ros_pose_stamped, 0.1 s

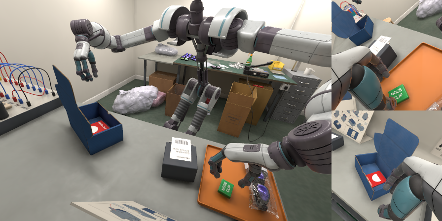R 649 -200 205, -16 20 -97, 75 66 1, 40, tips 22 28 154, 29 88 155, 6 88 155. L 527 552 78, 0 -1 -100, -24 97 -1, 53, tips 22 -22 153, 30 -95 155, 6 -95 154. Base. Camera 918 604 491, -62 -59 -51, -72 69 9
right_pose: {position: {x: 0.6492, y: -0.2002, z: 0.2051}, orientation: {x: -0.406, y: -0.905, z: -0.058, w: 0.116}}
right_gripper: {position: 0.0397}
right_thumb: {thumb_x: 0.0219, thumb_y: 0.0279, thumb_z: 0.1536}
right_index: {index_x: 0.0293, index_y: 0.0882, index_z: 0.1549}
right_middle: {middle_x: 0.0061, middle_y: 0.0879, middle_z: 0.1545}
left_pose: {position: {x: 0.5268, y: 0.5519, z: 0.0777}, orientation: {x: -0.119, y: 0.993, z: -0.003, w: 0.001}}
left_gripper: {position: 0.0529}
left_thumb: {thumb_x: 0.0216, thumb_y: -0.0216, thumb_z: 0.1534}
left_index: {index_x: 0.0299, index_y: -0.0948, index_z: 0.1545}
left_middle: {middle_x: 0.0058, middle_y: -0.0950, middle_z: 0.1543}
base: {forward: 0.0000, left: 0.0000, turn_left: 0.000}

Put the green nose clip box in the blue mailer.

right_pose: {position: {x: 0.6493, y: -0.2006, z: 0.2050}, orientation: {x: -0.405, y: -0.905, z: -0.058, w: 0.117}}
right_gripper: {position: 0.0398}
right_thumb: {thumb_x: 0.0216, thumb_y: 0.0280, thumb_z: 0.1538}
left_pose: {position: {x: 0.5268, y: 0.5521, z: 0.0687}, orientation: {x: -0.121, y: 0.993, z: 0.002, w: 0.002}}
left_thumb: {thumb_x: 0.0213, thumb_y: -0.0217, thumb_z: 0.1534}
left_index: {index_x: 0.0299, index_y: -0.0949, index_z: 0.1546}
left_middle: {middle_x: 0.0058, middle_y: -0.0951, middle_z: 0.1543}
base: {forward: 0.0001, left: 0.0001, turn_left: 0.000}
